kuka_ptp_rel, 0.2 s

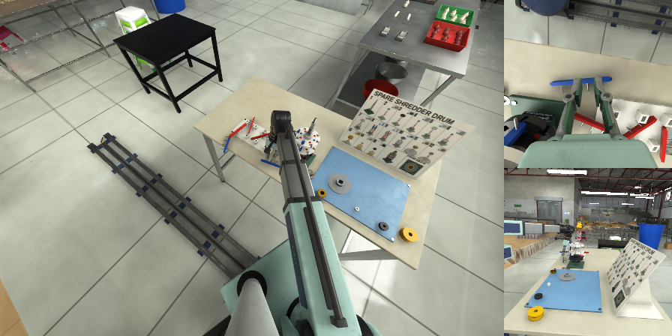R joints -63 88 111 111 7 -100 31, 318 574 52, -20 -14 -97, -54 84 -1, 20. Torso joints 668. Base. Camera -10 226 783, 26 42 -87, 85 -53 0

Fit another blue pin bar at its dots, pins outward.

PTP_REL {A1 -1.95, A2 -0.02, A3 9.1, A4 9.0, A5 -3.72, A6 -3.62, A7 -15.41}
